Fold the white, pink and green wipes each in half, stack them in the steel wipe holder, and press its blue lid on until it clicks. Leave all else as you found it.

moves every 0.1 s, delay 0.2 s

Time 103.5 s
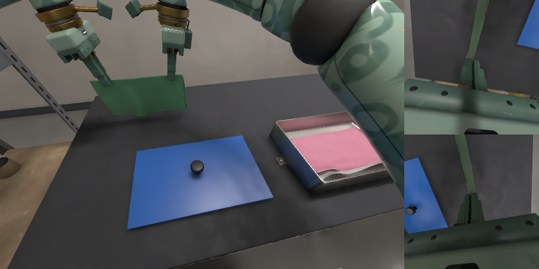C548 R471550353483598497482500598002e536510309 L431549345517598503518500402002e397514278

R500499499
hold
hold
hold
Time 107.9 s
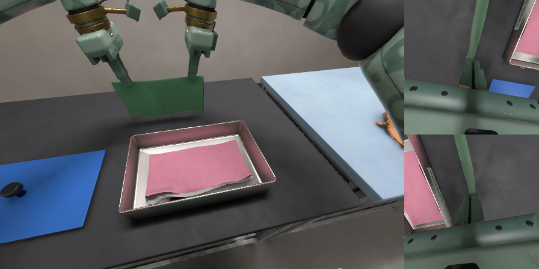C548 R486551351482598498482499598002e554509311 L445549344516599503518500402002e402514281

R528505470500499499500 L529505469
R524507463 L525508462500500499500
R520510457 L519510457
R516511455 L516511455499499499500e487516497
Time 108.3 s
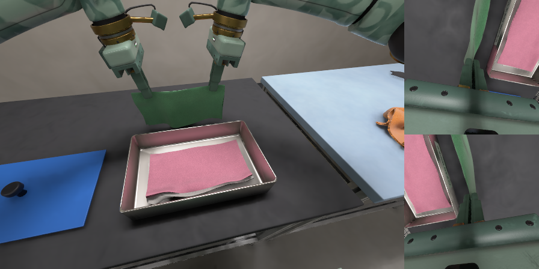C548 R502553340483598498481499598002e573510309 L462552332516599504519501402002e403516282

R513511455 L513511455
R510510457 L510510457499500499500
R508510458 L508509459
R508510460 L508509461
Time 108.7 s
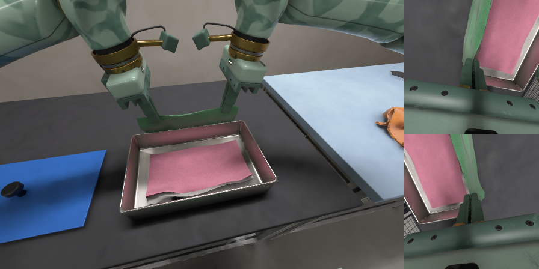C548 R509558322483598498481499598002e587513305 L468556314517599505520501402002e397522280

R507512464 L508512464
R506515468 L507515468
R505520472 L505519472
R505522475 L504522475
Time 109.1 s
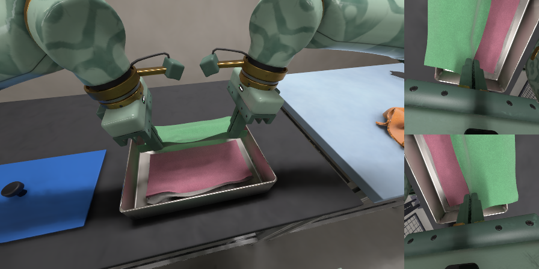C548 R511562308483598498481499598002e593516303 L471560300517598505520501402002e394526279

R505522479 L504522479
R504521482 L504521482
R503521486 L503520486
R502520489 L502520489
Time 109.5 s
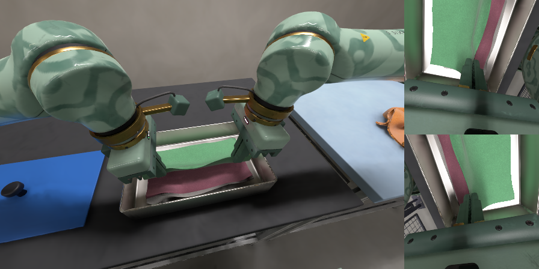C548 R514572297483598497481500598002e595520302 L473571289516599504520501402002e394533279

R501512493 L501512493
hold
L500499499500500499500
hold
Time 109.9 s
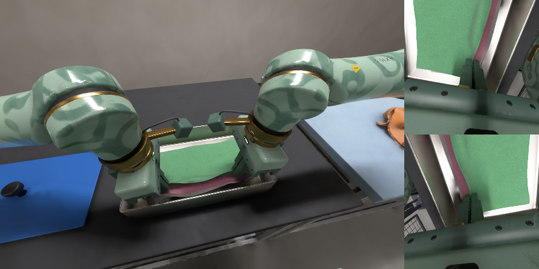C548 R514579293483598497481500598002e596524303 L474577285516599504520501402002e394537280

hold
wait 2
R500500500 L501500500
L502500500
R501500500
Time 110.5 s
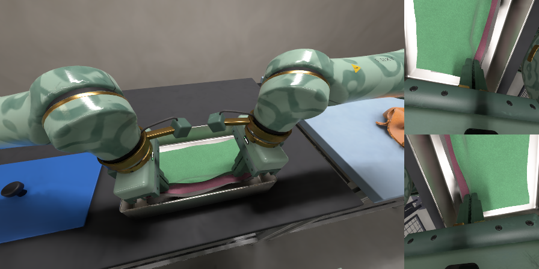C548 R514579293483598497481500598002e596524303 L474577285517598504520500402002e393538279

hold
hold
hold
R500499499500500500522 L500500499500500500522
R500499498 L500499498
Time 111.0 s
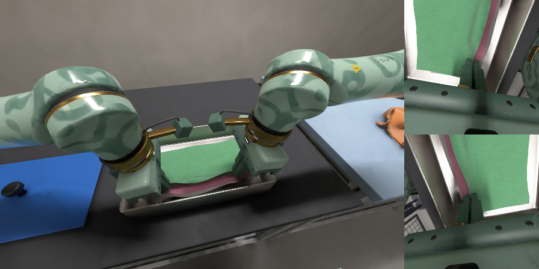C548 R515579293483598497481500598002e596525303 L474577285517598504520500402002e394538280

R500498497 L500497498
R500495497 L501495498
R501490496 L501490496
R501486495 L501487495
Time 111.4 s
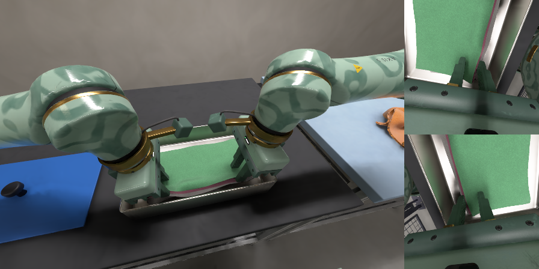C548 R515578293483598497481500598024e596524303 L474577285517598504520500402024e394538280

R501490496 L501490496
hold
hold
hold
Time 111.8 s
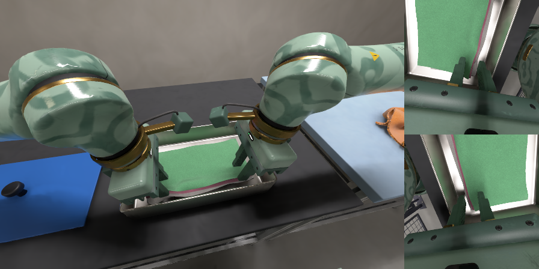C548 R515574292483598497481500598024e596522302 L474573283517598504520500402024e394535280

R500484499 L500484500
R500468500500500500516 L500468501500500500516
R499460505 L499460505e504477500
R500462510 L494463509500500501531e502479498
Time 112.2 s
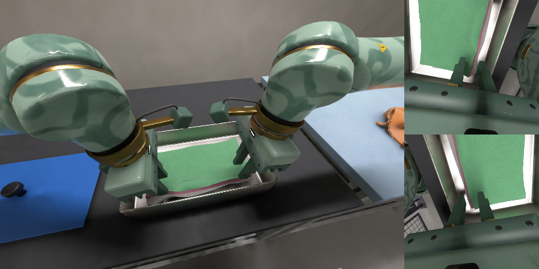C548 R515570291483598497481500598025e596521302 L474568283517598504520500402024e395534280

R511471515 L475476507499500503500e485482487
R525482516 L456490501499500506500e469488476
R531488515 L447498496498500507500
R532490515 L445499496498500507500
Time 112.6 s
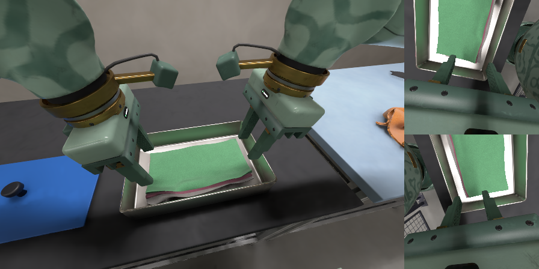C548 R518556297483598497481500598040e598514299 L467556286515599503520500402060e393525278

R531492515 L444500496498500508500
R529493514 L445500496498500508500
R528495514 L446501496499500506500
R528498514 L446502496499500505500
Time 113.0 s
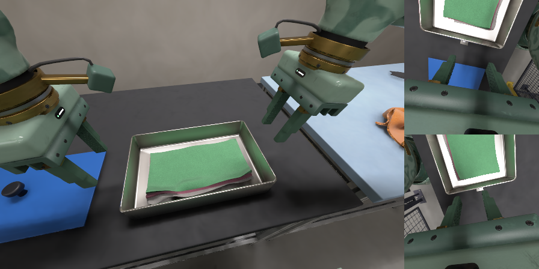C548 R531552303482598497481500598040e608516291 L445556285505600501520500402060e378522264

R527499513 L447506496
R526499512 L448509496
R525500512 L448513496
R524500512 L448517496
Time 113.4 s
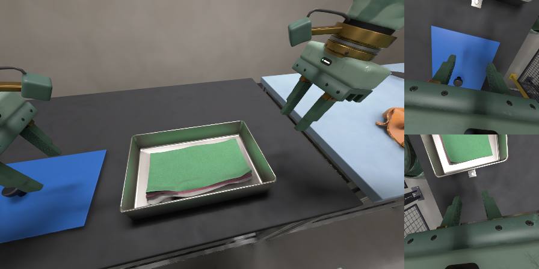C548 R542551309482598497481500598040e615519284 L422557284501600500520500402060e366522246

R523500512 L449519496
R521500511 L452519496
R513500506500500500500 L469513497
hold
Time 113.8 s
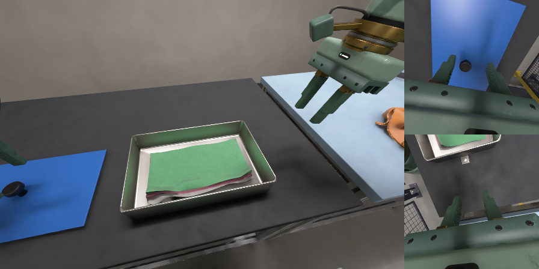C548 R552551314483598497481500598040e619521279 L401564283501600500520500402060e360527228

L498501500
hold
L499503500500501501490
L498516502
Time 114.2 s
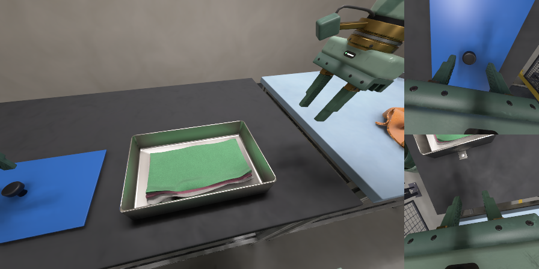C548 R554551315482598497481500598040e620522278 L396566282500600500520500402060e358529223

L497528503
L498530502
L500523500
L500513499
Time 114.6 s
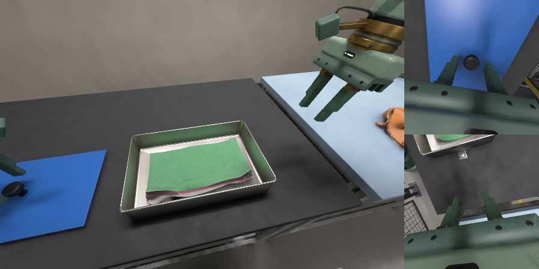C548 R554551315483598497481500598040e620522278 L395574284499600500519500402050e358531222

hold
hold
L501499500500500500460
L501499500500500500460
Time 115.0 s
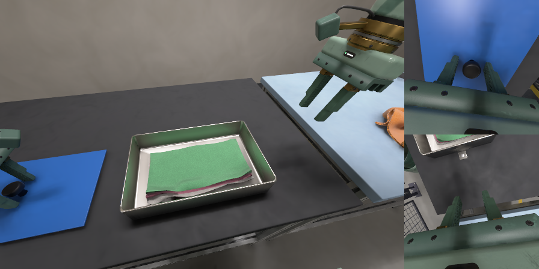C548 R554551315483598497481500598040e620522278 L395579284499600500519500402050e358533222

L500499500500500500469
hold
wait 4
L502484500
L504468501
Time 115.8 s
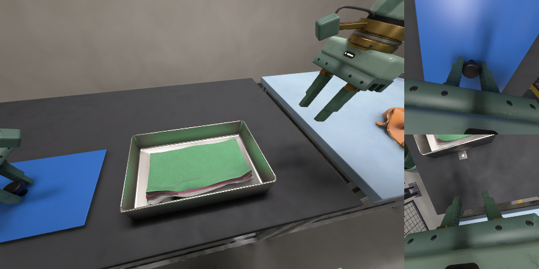C548 R554551315483598497481500598040e620522278 L395579284499600500519500402031e358533222

L508462502
L514465502501499500500
L526469505
L537474507
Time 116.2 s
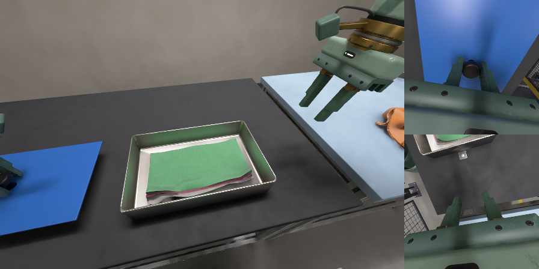C548 R554551315483598497481500598040e620522278 L396569284500600500519500402031e359530224

L542484508
L543494508
L546499508
L549500509
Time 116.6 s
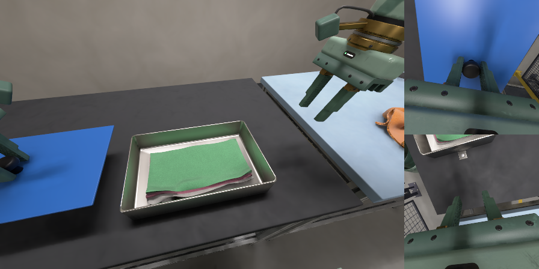C548 R554551315483598497481500598040e620522278 L410559286499600500520500402031e362524236

L552500509
L553499510
L554500510
L555500510
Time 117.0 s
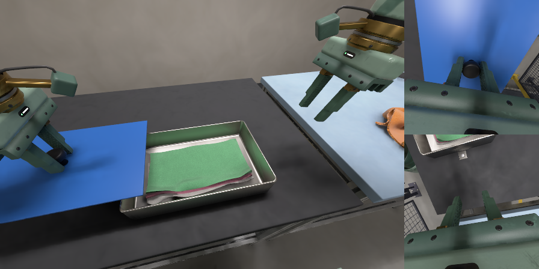C548 R554551315483598497481500598040e620522278 L430558290499600500520500402031e371522255

L554500509501500499500
L553500509
L550500509
L548500509
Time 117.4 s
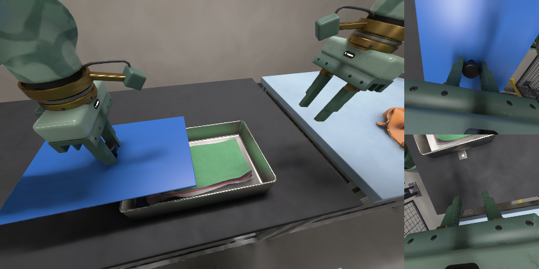C548 R554551315483598497481500598040e620522278 L453558294499600500520500402031e387521273

L544500508
L540501508
L536503507
L533505507
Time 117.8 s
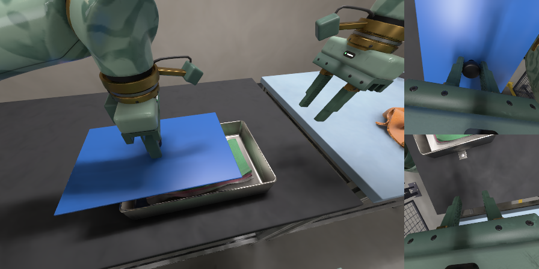C548 R554551315483598497481500598040e620522278 L473559298499600500520500402031e404520283

L530507506
L526508505
L516506503
L506502501
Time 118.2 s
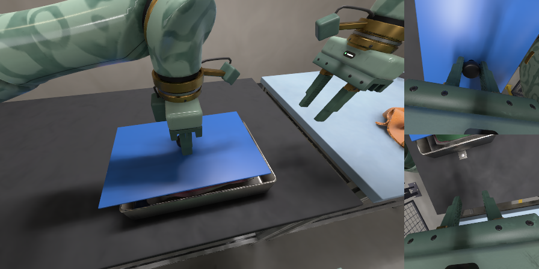C548 R554551315483598497481500598040e620522278 L487561300499600500520500402031e418520288

R500499499
hold
L500499499
L500501497500501499500
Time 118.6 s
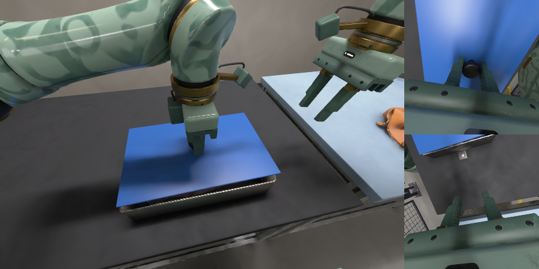C548 R554551315483598497481500598040e620522278 L492562301499600500520500402031e422521289

L500502494
L500503495500501499500
L500505497
L500507499
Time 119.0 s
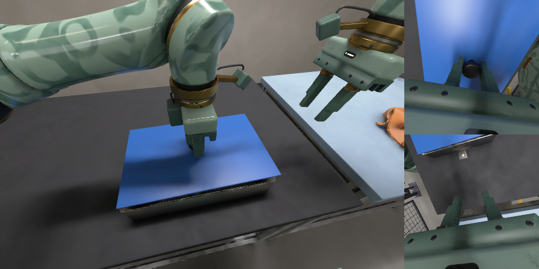C548 R554551315483598497481500598040e620522278 L492563300500600500519500402031e421522289

L500508500
L500505499
hold
hold
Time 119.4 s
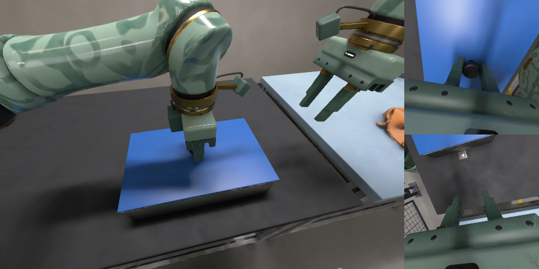C548 R554551315483598497481500598040e620522278 L492566300501600500519499402031e421524290

hold
L500505500501500501500
L499508500
L499509500
L499510499
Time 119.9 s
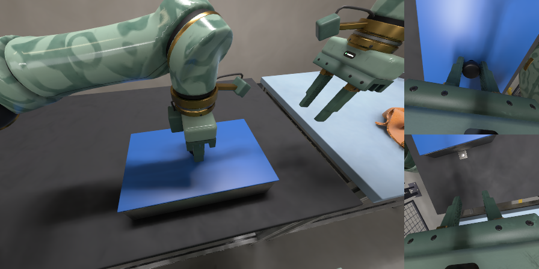C548 R554551315483598497481500598040e620522278 L492566300500600500519500402031e421524290

L499510499
L499511499
hold
L499511499
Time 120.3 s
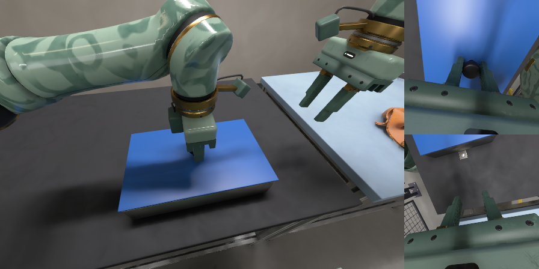C548 R554551315483598497481500598040e620522278 L492566300500600501519501402031e421524290

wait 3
L499507499
L499504499
L499503499
L499503499499500501524
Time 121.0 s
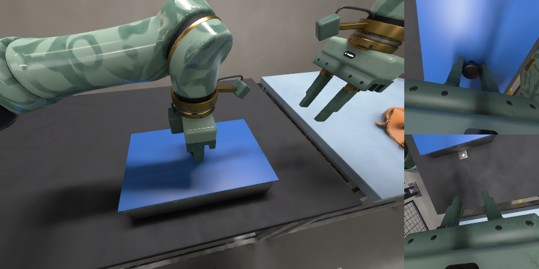C548 R554551315483598497481500598040e620522278 L492567300500600501519501402031e421524290

L499501499
L500497500
L499482500
L497468499
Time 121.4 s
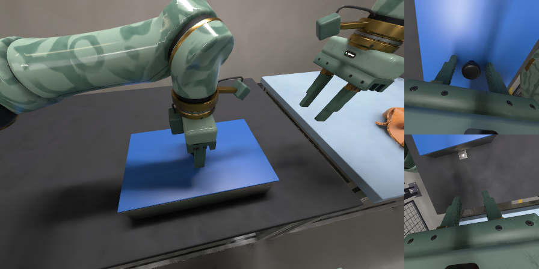C548 R554551315483598497481500598040e620522278 L492567300499600501519501402055e421524289

L487457497
L477453496
L467456494
L464464493e471480483
